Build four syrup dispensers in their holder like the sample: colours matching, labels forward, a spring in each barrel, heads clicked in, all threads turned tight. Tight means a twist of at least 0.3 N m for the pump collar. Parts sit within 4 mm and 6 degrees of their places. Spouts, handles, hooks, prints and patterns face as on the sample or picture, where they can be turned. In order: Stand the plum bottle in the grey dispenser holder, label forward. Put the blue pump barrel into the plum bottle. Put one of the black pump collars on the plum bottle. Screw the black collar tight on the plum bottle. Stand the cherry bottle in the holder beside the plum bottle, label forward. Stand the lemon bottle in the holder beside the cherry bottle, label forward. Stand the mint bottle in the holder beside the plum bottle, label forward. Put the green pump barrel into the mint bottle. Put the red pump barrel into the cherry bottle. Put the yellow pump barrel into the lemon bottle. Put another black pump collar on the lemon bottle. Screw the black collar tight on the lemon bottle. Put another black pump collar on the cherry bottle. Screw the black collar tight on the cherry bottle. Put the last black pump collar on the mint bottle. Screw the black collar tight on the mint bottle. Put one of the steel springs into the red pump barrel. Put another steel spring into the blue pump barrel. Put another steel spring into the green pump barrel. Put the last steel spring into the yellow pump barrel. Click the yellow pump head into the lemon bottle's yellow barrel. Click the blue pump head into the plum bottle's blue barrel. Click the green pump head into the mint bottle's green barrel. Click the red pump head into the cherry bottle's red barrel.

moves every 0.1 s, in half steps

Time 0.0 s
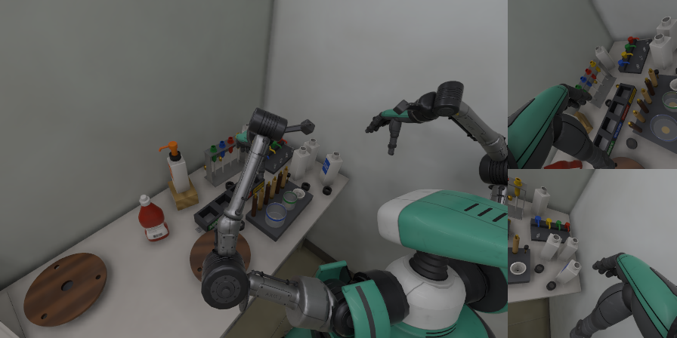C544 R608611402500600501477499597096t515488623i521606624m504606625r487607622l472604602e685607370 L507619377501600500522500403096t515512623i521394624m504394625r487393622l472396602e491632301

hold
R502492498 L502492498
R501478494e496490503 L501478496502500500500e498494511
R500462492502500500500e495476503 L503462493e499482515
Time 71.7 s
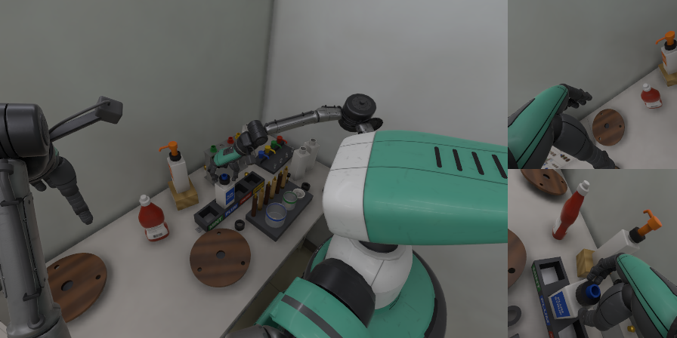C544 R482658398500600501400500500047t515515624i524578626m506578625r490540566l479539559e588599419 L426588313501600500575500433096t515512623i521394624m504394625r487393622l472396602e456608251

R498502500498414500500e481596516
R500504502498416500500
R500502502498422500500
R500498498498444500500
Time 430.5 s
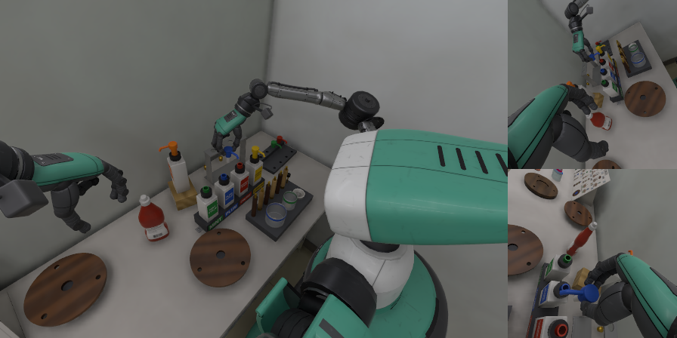C544 R484631403499600501410500457022t515527624i524565625m507565625r490543556l478542551e588595418 L439590309500600501463501407053t516487625i524419626m507419626r490460566l479461560e465593237

R482532463
R493526487
R500512498
hold
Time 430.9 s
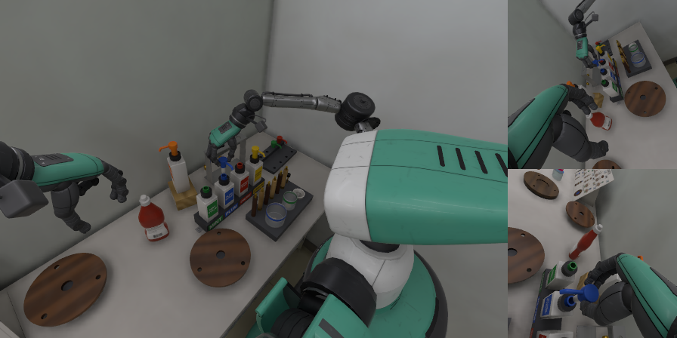C544 R481636398499600501409499458022t516527624i524565625m507565625r490543556l478542551e586596418 L439590310500600501463501407053t516487625i524419626m507419626r490460566l479461560e465593237

hold
hold
R502510502
R502520502498502500500
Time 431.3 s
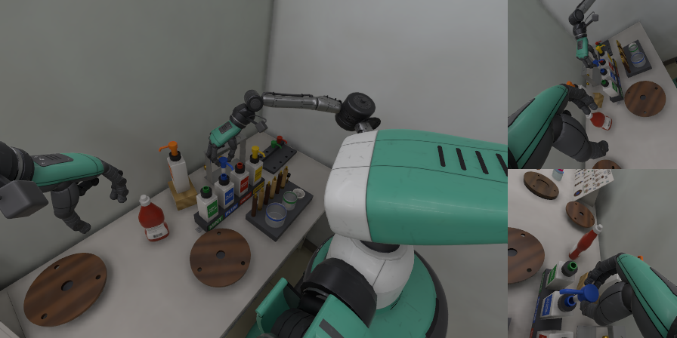C544 R481636398499600501409499458022t516527624i524565625m507565625r490543556l478542551e586596418 L439590309500600501463501407053t516487625i524419626m507419626r490460566l479461560e465593237

R502520502
R502516500
R500516500
R500516500e500500500
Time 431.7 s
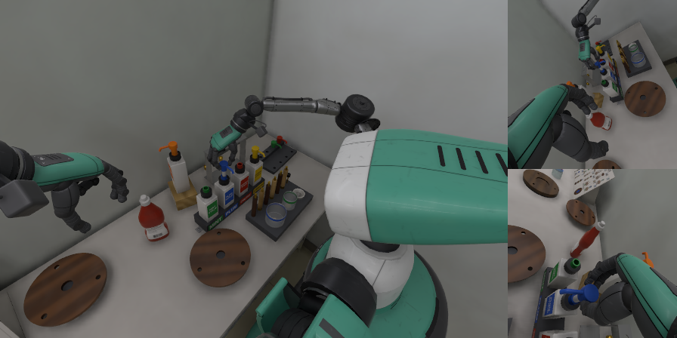C544 R482641398499600500409499458022t516527624i524565625m507565625r490543556l478542551e586598419 L439590310500600501463501407053t516487625i524419626m507419626r490460566l479461560e465593237

R500518500e500500500
R502516498
R502512500
hold
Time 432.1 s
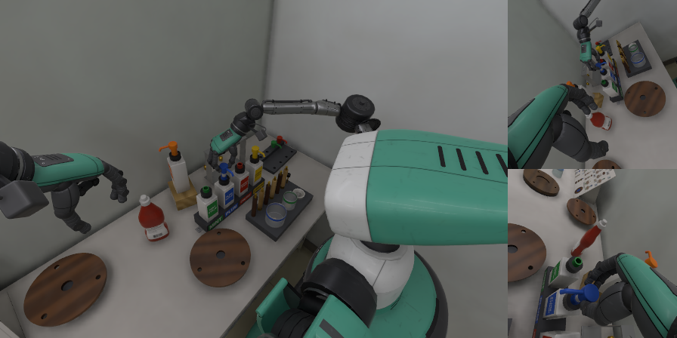C544 R482643398498600500409498458022t516527624i524565625m507565625r490543556l478542551e587598419 L440590309500600501463501407053t516487625i524419626m507419626r490460566l479461560e465593237

hold
R500514502t502515496i498493498m499493497r500500501l500500501
R500518502t503525492i498488497m499488496l501500501
R500524502t504533487i497484495m499485494
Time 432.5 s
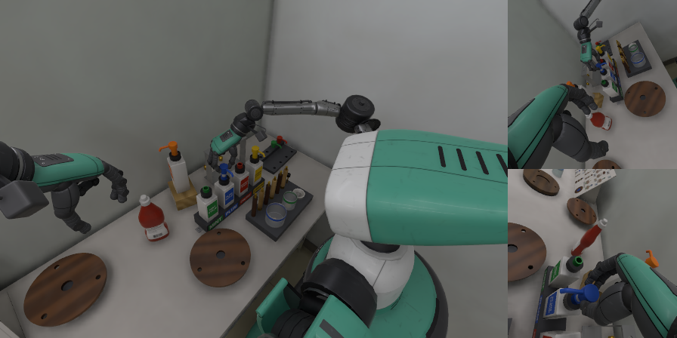C544 R482645398498600500409498458022t516528624i524565625m506564625r490543556l478542551e586599419 L440590309500600501463501407053t516487625i524419626m507419626r490460566l479461560e465593237

R500522502
R502528500498500498500i497484494m500485493r500500499
R502534502t503532487
R500538502l500500499
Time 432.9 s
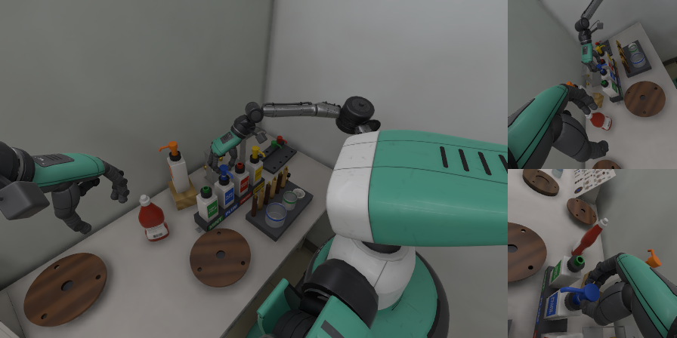C544 R482646398497600499409497459020t517528624i523564625m506564624r490543556l479542551e587600419 L440590309500600501463501407053t516487625i524419626m507419626r490460566l479461560e465593237

R501544504
R498536502497500496500
R502536502
hold
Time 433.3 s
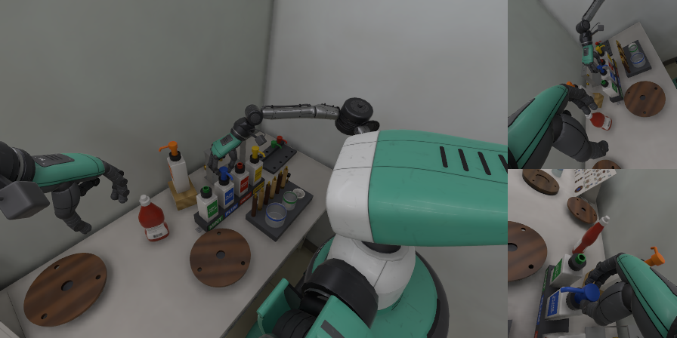C544 R481648398497600498409497459021t517528624i523564625m506564624r490542556l478542551e586601419 L440590309500600501463501407053t516487625i524419626m507419626r490460566l479461560e465593237

hold
hold
R500520502500496498500t501517495i499492498m500492498
R500506502500494498500t500501500i500500501m500500501
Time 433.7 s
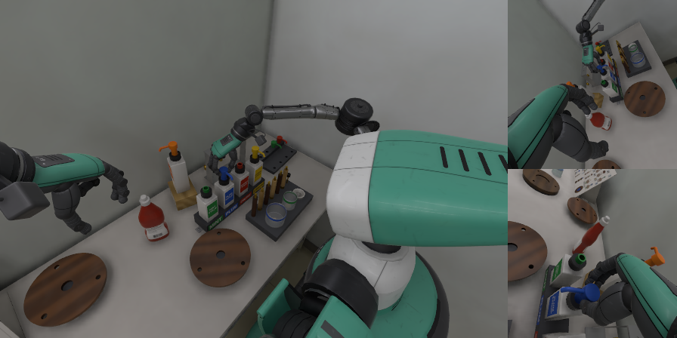C544 R481648398497600498409497458021t517528624i523564625m506564624r490542556l478542551e586602419 L440590309500600501463501407053t516487625i524419626m507419626r490460566l479461560e465593237

R500492502t500499500i500501500m500501500e498492498
R500476502500500500500t499499500i500501500m500502500e501484496
R506448511502504502500t499499499i500502499m500502499e507480496
R515432523502506500500t500498500i500503500m500502500e520476496
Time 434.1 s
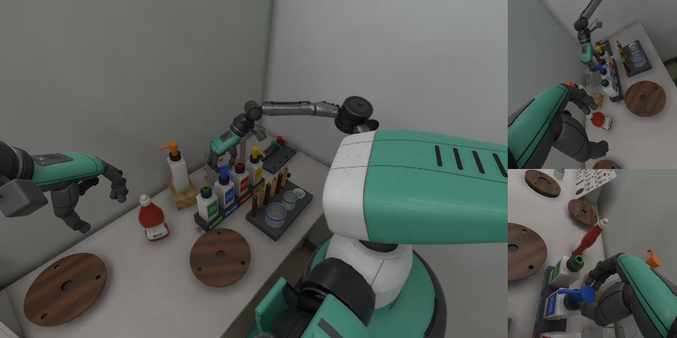C544 R481645399498600498410497457025t517526624i524566625m506566625r490542556l478542551e587599419 L439590310500600500463501407053t516487625i524419626m507419626r490460566l479461560e465593237

R531446551502508500500t499492500i500508500m500508500r500500503l500499503e529482500
R542474577504510497500m500508501r500499504
R550490592504510497500r500498507l501498506
R552498593504510497500i500502500l500499504
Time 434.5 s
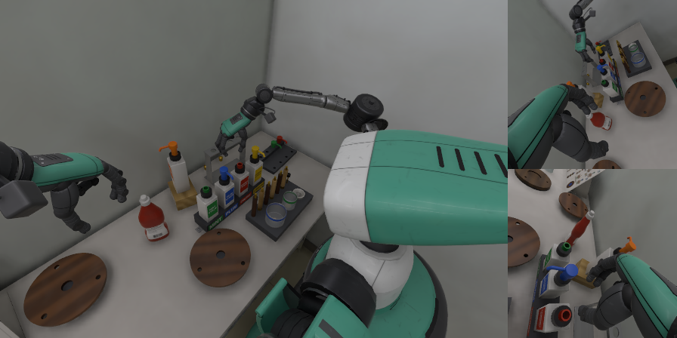C544 R490636413499600501407499464040t516519624i524574625m506574625r490541560l478540554e595598420 L439590309500600501463501407053t516487625i524419626m507419626r490460566l479461560e465593237

R552500591504510499500r500500504l500500503e542510506
R551500589504510499500r500500502l500500502e537504503
R551500589504508497500r500500502 Le504494497
R550502592505508497500
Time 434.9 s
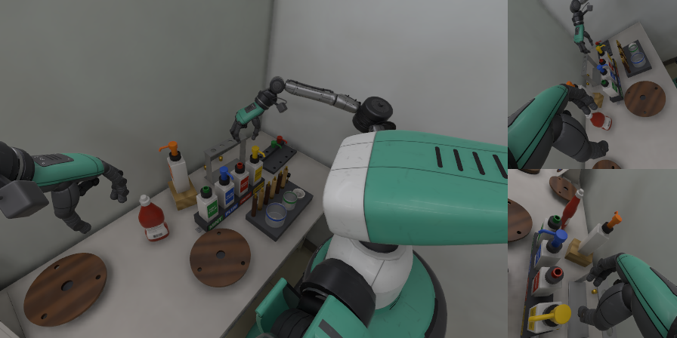C544 R501636433500600503404501470042t516518624i524575625m506575625r490541564l478540558e603600420 L439590309500600500463501407053t516487625i524419626m507419626r490460566l479461560e465593237

R549510590505510497500r500500502l501500501
R551524588504510497500
R546536584504508497500
R543548581504508497500
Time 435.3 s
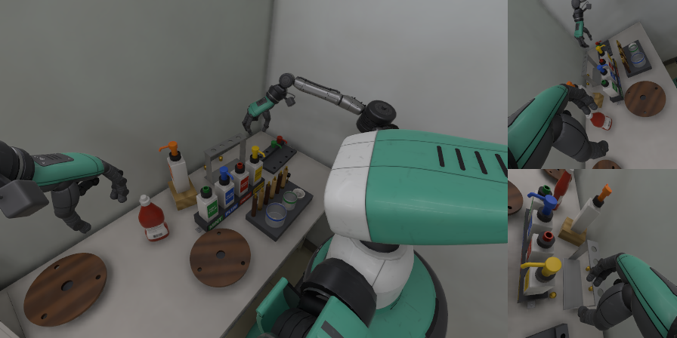C544 R511639449501600505403503476042t515518624i524575625m506575625r490541566l479540559e608604421 L439590310500600501463501407053t516487625i524419626m507419626r490460566l479461560e466593237

R542556577504508497500l500499501
R542560573504508499500e511516502
R542560573504508499500
R542558573504508497500
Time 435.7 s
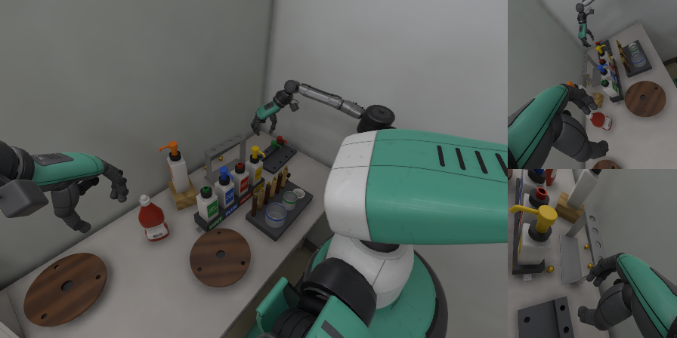C544 R521652468503600508402505483042t515518624i524575625m506575625r490541566l479539560e609608422 L439590310500600501463501407053t516487625i524419626m507419626r490460566l479461560e466593237

R542562573504508497500
R540562573505508497500
R542560575504508497500
R540558573504508499500
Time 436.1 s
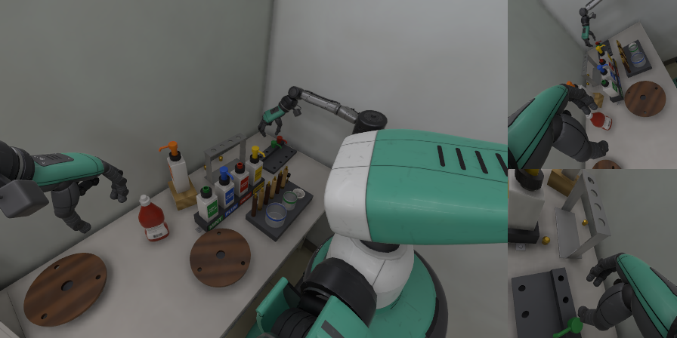C544 R530666483506599509401507489042t515518624i524575625m506575625r490541566l479539560e605614423 L439590310500600501463501407053t516487625i524419626m507419626r490460566l479461560e466593237

R536560566504506499500
R532560555504506499500
R519552535
R510540516
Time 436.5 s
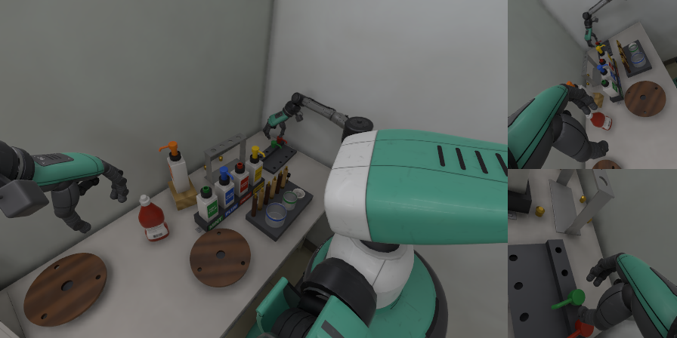C544 R537678495507599510401507493042t515518624i524575625m506575625r490541566l479539560e597620423 L439590310500600501463501407053t516487625i524419626m507419626r490460566l479461560e466593237

R503520504
R500504500
hold
hold
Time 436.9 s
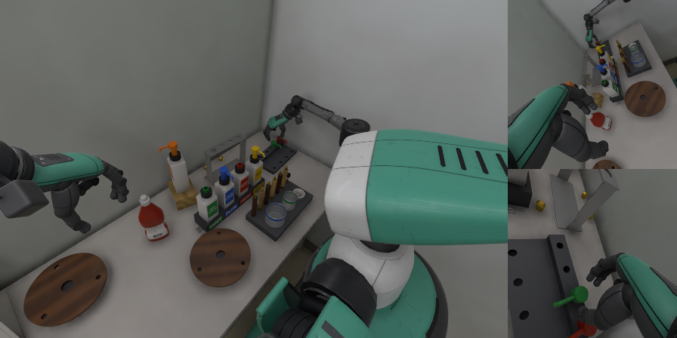C544 R537681495507599511401508493042t515518624i524575625m506575625r490541566l479539560e596622423 L439590309500600501463501407053t516487625i524419626m507419626r490460566l479461560e466593237

R500508500
R500516500502502498500
R500524498
R500526498500500500500
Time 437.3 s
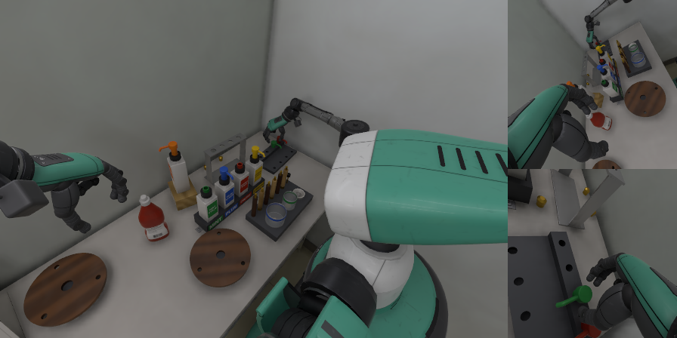C544 R537685495508599511401509494042t515518624i524575625m506575625r490541566l479539560e596623423 L439590310500600501463501407053t516487625i524419626m507419626r490460566l479461560e466593237

R500524498
R500520500e494502499
hold
R500502500
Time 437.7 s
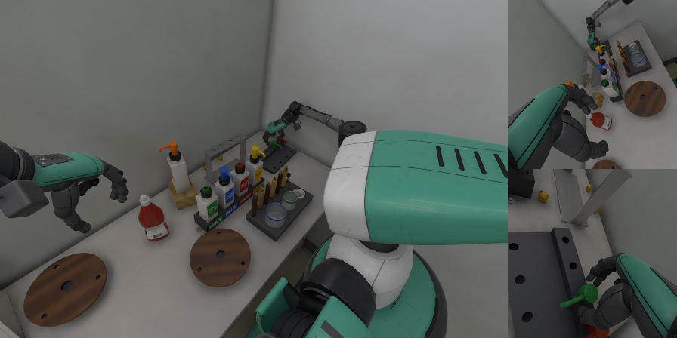C544 R537688495508599511401508493042t515518624i524575625m506575625r490541566l479539560e595624423 L439590310500600501463501407053t516487625i524419626m507419626r490460566l479461560e466593237

hold
hold
Rt500502500i500498500m500497500
Rt500504500i500496500m500495500
Ri500496500m500495500
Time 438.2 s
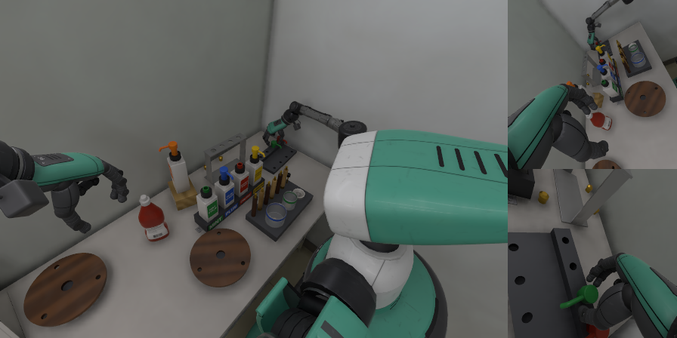C544 R537688495508599511401508493038t516520624i524573625m506572625r490541566l479539560e595624423 L439590310500600501463501407053t516487625i524419626m507419626r490460566l479461560e466593237

Rt499504500i500496500m500495500
Rt499503500i500496500m500495500
Rt500503500i500496500m500495500
Rt500503500i500496500m500495500
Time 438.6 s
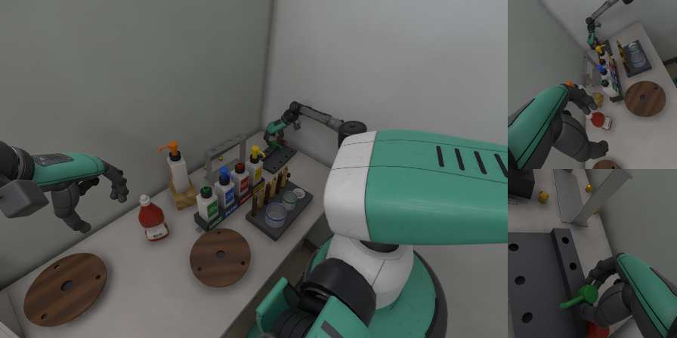C544 R537688495508599511401508493028t515524624i524568625m506566625r490541566l479539560e595624423 L439590310500600501463501407053t516487625i524419626m507419626r490460566l479461560e466593237

Rt500503500i500496500m500495500
Rt500499500i500496500m500499500
Ri500496500
Rt500502500i499500500m500498499
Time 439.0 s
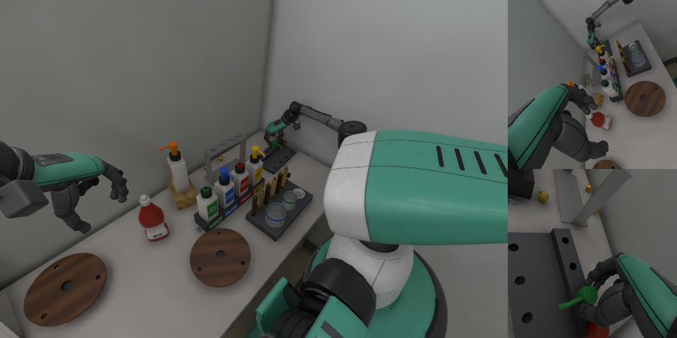C544 R537688495508599511401508493026t515523624i524564625m506564626r490541566l479539560e595624423 L439590310500600501463501407053t516487625i524419626m507419626r490460566l479461560e466593237

Rt501508499i499499500m500496499r500500498l500501499
R502498500r500500497l501500497
R502486500t500508499i500497499m500496499l501500497
R500472500m500495498r500500497l501500497
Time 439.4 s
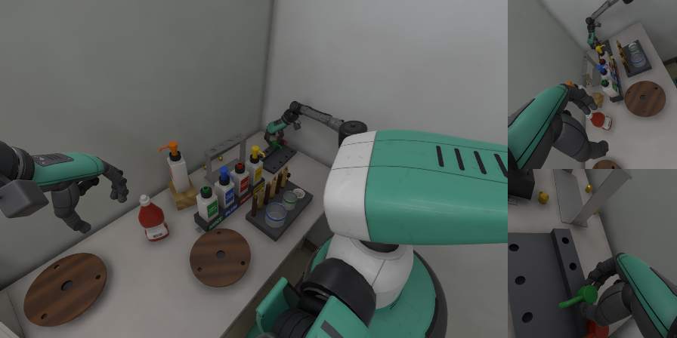C544 R537687495508599511401508494024t515525624i523565626m506563626r490540564l479539557e596624423 L439590310500600501463501407053t516487625i524419626m507419626r490460566l479461560e466593237

R500460500i500496499r500500497l500500497
R500454498r500500497
R496440491t500508498r500500497l500500498
R489430478r500500497l501501498
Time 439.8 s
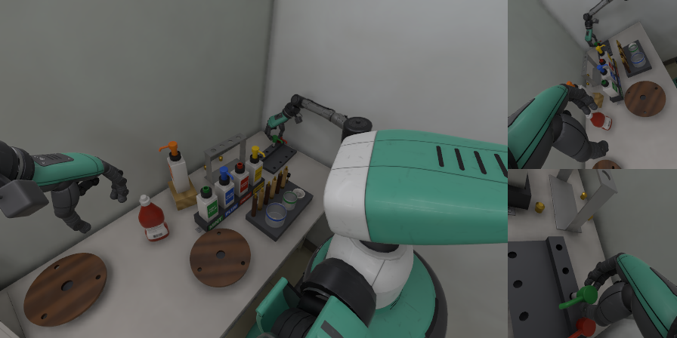C544 R536677495507599511401508493023t515525624i524564625m507563625r490540560l479539554e599619423 L439590310500600501463501407053t516487625i524419626m507419626r490460566l479461560e466593237

R477428458500502500500
R463430438
R456432427t501508498r499501498l500501499e538462494
R456434425500502500500t501509498i499496499m499495498e527464494
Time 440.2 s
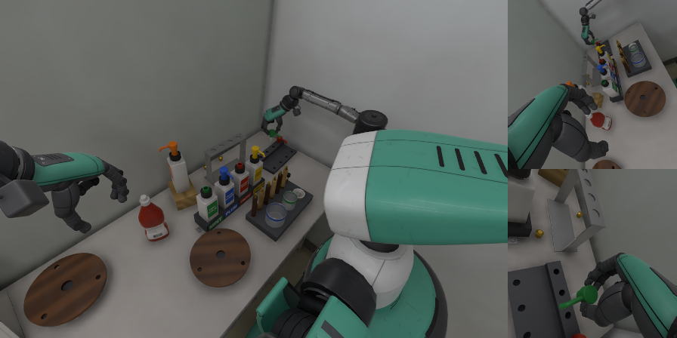C544 R529662483508599512401508494023t515525624i524564625m507563625r490541558l479540553e607611422 L440590310500600501463501407053t516487625i524419626m507419626r490460566l479461560e466593237

R456438425t501510498m499494498l499501499e519468494
R456436425498502500500t501511498r500501499
R456438425t501512498i499494499m500493498l500501499
R456436425498502500500i499494498r500501499
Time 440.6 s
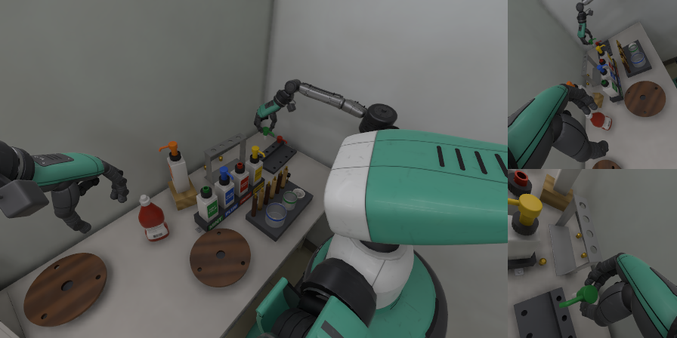C544 R520649467508599511400508496023t515526624i523564626m506563626r490542557l478541551e610605421 L439590310500600501463501407053t516487625i524419626m507419626r490460566l479461560e466593237

R456436425
R456436425500502500500e486464493
R456436425t500510498i500496499m500494498r500501499
R456436425t500508498m500495498
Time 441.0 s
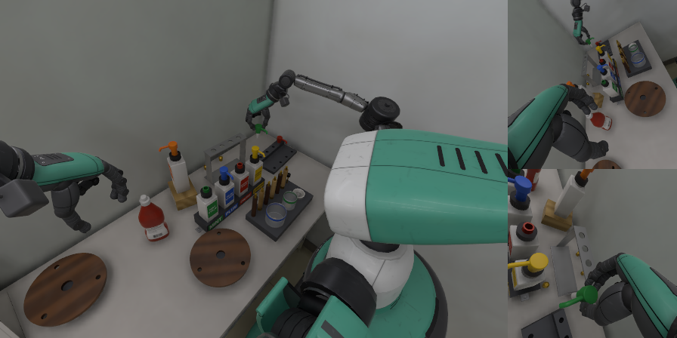C544 R510635452508599511400508497023t515525625i523564625m506562626r490542556l478542551e608599420 L439590310500600501463501407053t516487625i524419626m507419626r490460566l479461560e466593237

R456444423498502500500r500501500
R451450420
R450466414500502500500t500509498i499497499e465468489
R447478411500502500500e464464485
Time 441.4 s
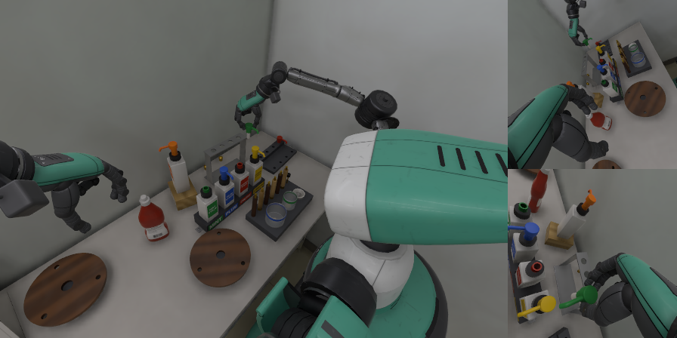C544 R501626437508599511400508498023t515525624i524564625m506562626r490543556l478542551e601592418 L439590310500600501463501407053t516487625i524419626m507419626r490460566l479461560e466593237

R446490409
R446496409500502500500
R446500409500502500500
R444500409498504500500e447476478
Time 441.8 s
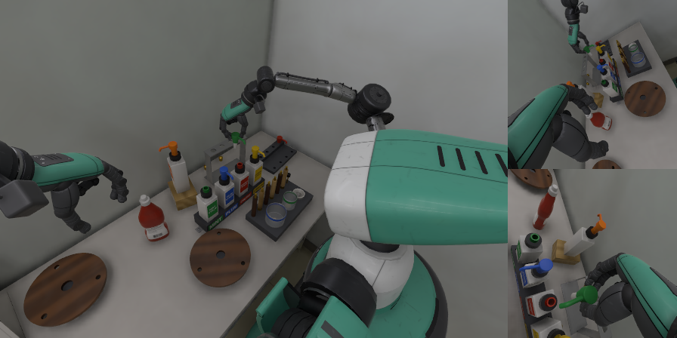C544 R488624415508599511400508500023t515525624i523564625m506562626r490543556l478542551e591587415 L439590310500600501463501407053t516487625i524419626m507419626r490460566l479461560e466593237

R444500407e443472473
R446500407500502500500t500510498i500496499
R448508409
R449522412500502500500
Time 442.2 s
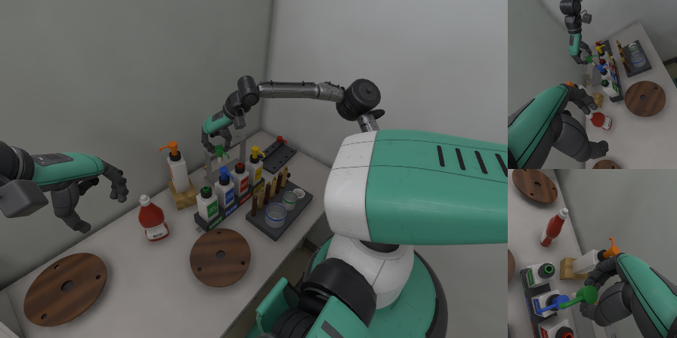C544 R477625396509599510400509502023t515525624i524564625m506562626r490543556l478542551e579582409 L439590309500600501463501407053t516487625i524419626m507419626r490460566l479461560e466593237

R453536422500502502500e447492470
R460546435e454496473
R475546458t500511498m500494498
R490536482i499495499
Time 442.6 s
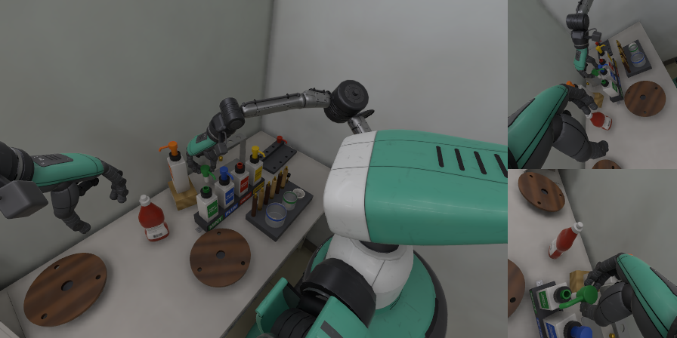C544 R468634382509599511400509503023t515525624i524564625m506562626r490543556l478542551e569582404 L439590309500600501463501407053t516487625i524419626m507419626r490460566l479461560e466593237

R499520496
Rt501511497m500493497
R500500500
R500498498500502500500
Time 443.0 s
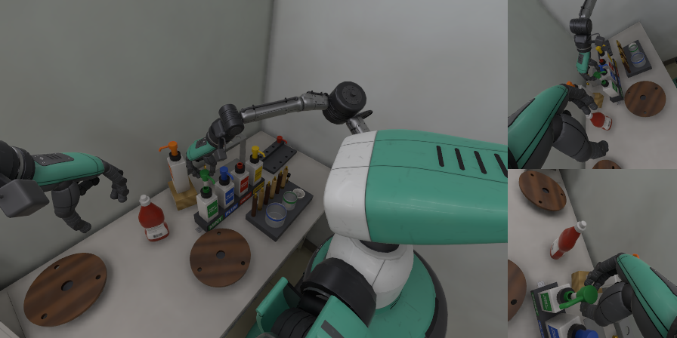C544 R468637382508599510400508503022t515525624i524564625m507562626r490543556l478542551e568583404 L440590310500600501463501407053t516487625i524419626m507419626r490460566l479461560e466593237

hold
hold
R500510502500498502500
R500518502498496502500
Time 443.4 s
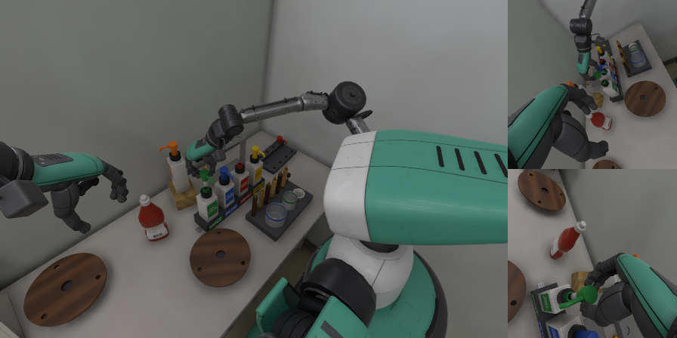C544 R467637382508599510400508503022t515525624i524564625m507562626r490543556l478542551e568583404 L439590309500600501463501407053t516487625i524419626m507419626r490460566l479461560e466593237

R500520502498498502500
R498516502
R500514500
R500514500
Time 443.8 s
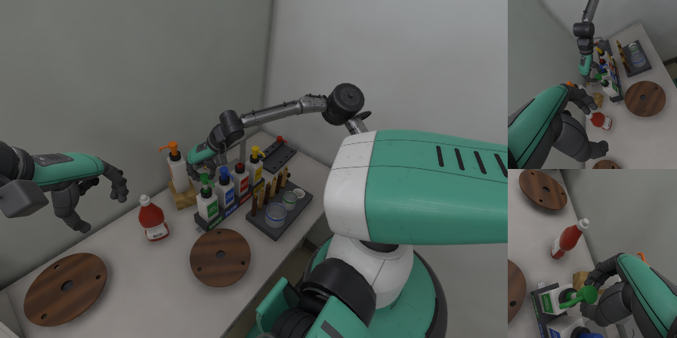C544 R467641382507599510400507502022t515525624i524564625m507562626r490543556l478542551e568585405 L439590310500600501463501407053t516487625i524419626m507419626r490460566l479461560e466593237

R500516500
R502518500
R502512500
Rt501512498
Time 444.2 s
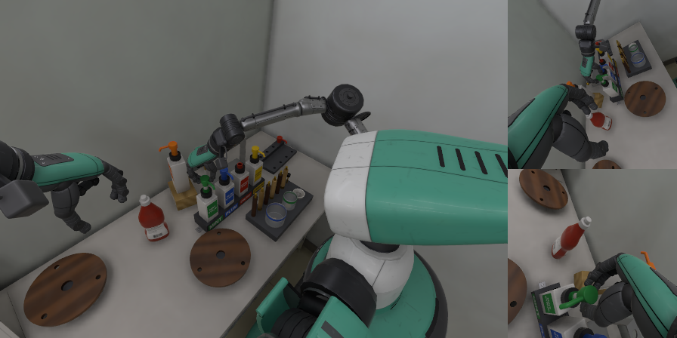C544 R467643382506599510400506502022t515525624i524563625m507562625r490543556l478542551e568585406 L440590309500600501463501407053t516487625i524419626m507419626r490460566l479461560e466593237

hold
hold
R500514500t502521494i499492497m499490496l500500501e498500498
R500520500t504532488i498486495m499485493r500500501e498500498
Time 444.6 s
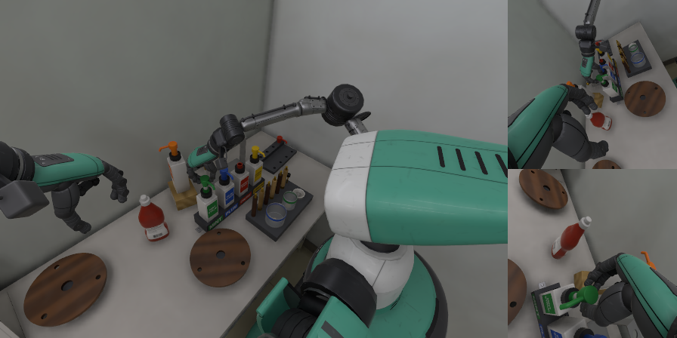C544 R467644382506599510400506502021t515525624i524563625m506561625r490543556l478542551e568585406 L440590309500600501463501407053t516487625i524419626m507419626r490460566l479461560e466593237

R502524502t504534487i498486495m499484493e496502499
R500524502500500498500t504534487i497485495r500500499l501500500
R502526502m499483493
R502532500
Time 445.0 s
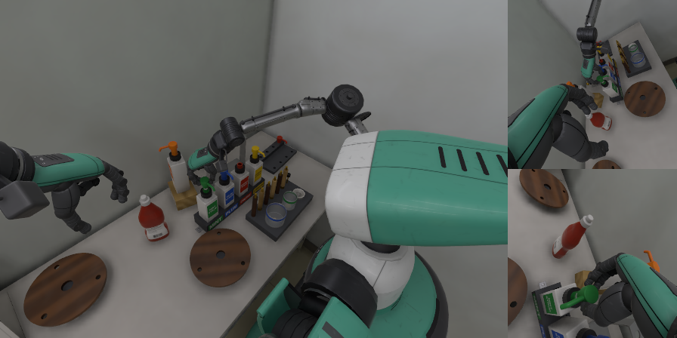C544 R467646382506599510400506502021t514526624i524563625m507562625r490543556l478542551e567585406 L440590309500600501463501407053t516487625i524419626m507419626r490460566l479461560e466593237

R500538502
R500544502499500496500
R501548504
R502536502499500496500
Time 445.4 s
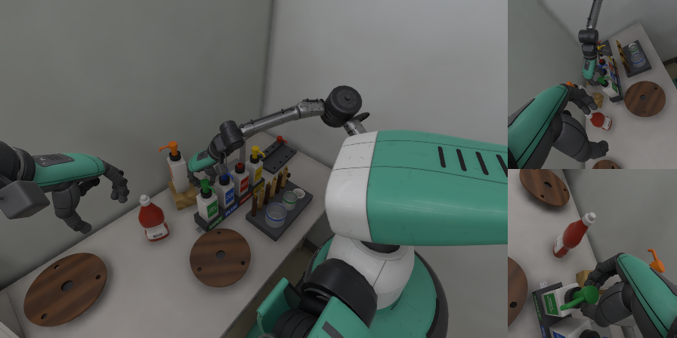C544 R467648382506599510400506502021t514526624i523562625m507561625r490543556l478542551e567587406 L440590309500600501463501407053t516487625i524419626m507419626r490460566l479461560e466593237

hold
hold
hold
R502522502499500496500t503527491i498489496m499488495
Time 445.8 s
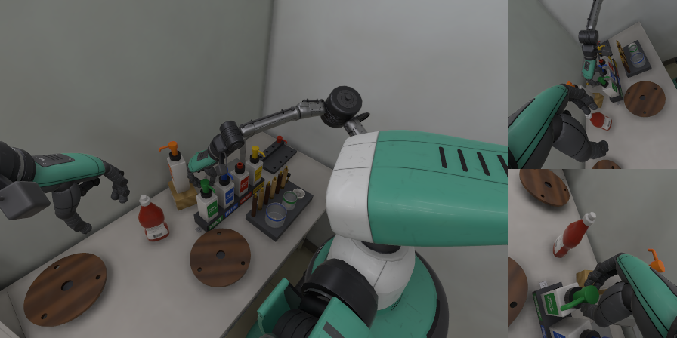C544 R467648382506599510400506502021t514525624i523562625m507561625r490543556l478542551e567587406 L440590309500600501463501407053t516487625i524419626m507419626r490460566l479461560e466593237

R500506500500500498500t501509498i499496499m500496499
R500492500t500499500i500501500m500501500
R502474502500500500500t500499500
R509446512500506502500t500499500i500502500m500502500e518476496
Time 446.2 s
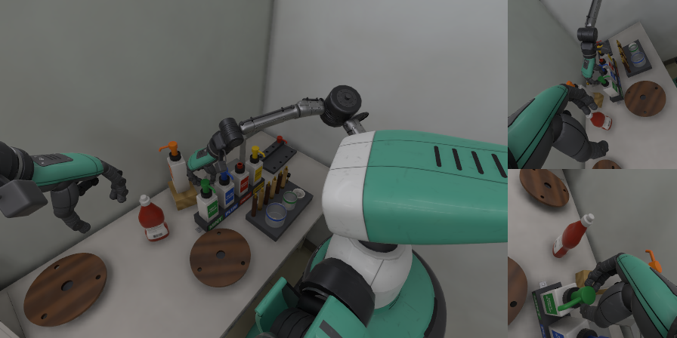C544 R467646382507599510400507502025t514523624i524564625m507562625r490543556l478542551e567586406 L439590310500600500463501407053t516487625i524419626m507419626r490460566l479461560e466593237

R517428525500512502500t500499500i500502500m500502500e524468495
R530446547500524502500t500496500i500506500m500507500r500499501l500499501e538474504
R540476567500532502500t501493500i500510500m500512500r500499502l500500503e546484513
R547496578500536502500t501496500r500498506l500498505e550490516
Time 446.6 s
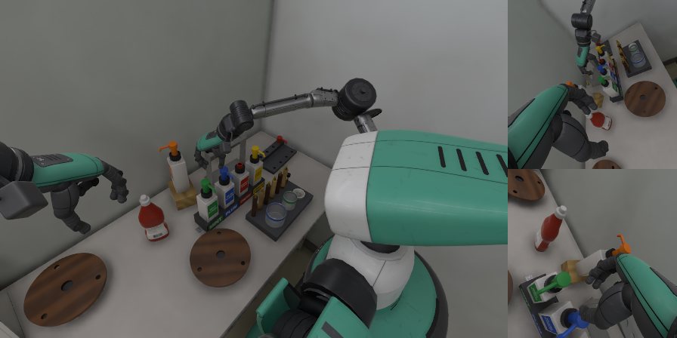C544 R474636393506599509402504521038t514518624i523571625m507572625r490542558l478541553e575581407 L439590309500600501463501407053t516487625i524419626m507419626r490460566l479461560e466593237

R547500580500538502500i500506500r500499504l500499503e550492514
R547500578500538502500r500497504l501498504e546496513
R548500576500538502500r500498503e543498511
R548500576500538502500r500499503l501499503e541500512
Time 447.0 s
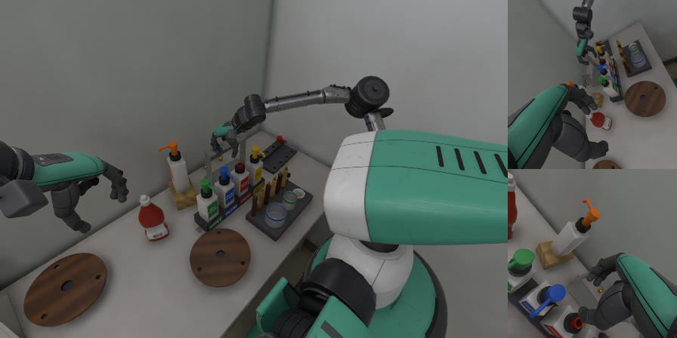C544 R484636410507600507412503548042t515518624i524575625m507575625r490539563l479539558e586580410 L439590309500600501463501407053t516487625i524419626m507419626r490460566l479461560e466593237

R549500578500538502500l500500502e539502510
R547500578500538502500r500501502e536500507
R546504576500538502500e534504507
R546500576500538502500
